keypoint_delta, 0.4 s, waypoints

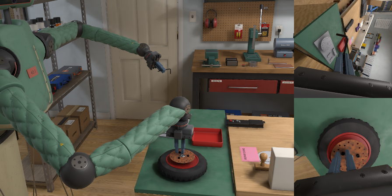R 117 728 1205, 0 100 0, 95 0 -30, 15. L 78 557 1871, 58 48 -66, 25 -87 -42, 4. Base. Camera 809, -1 37 93, 100 4 0

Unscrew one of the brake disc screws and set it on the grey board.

R500500501523499517478499482 L501501501498503501501495498 B500500500
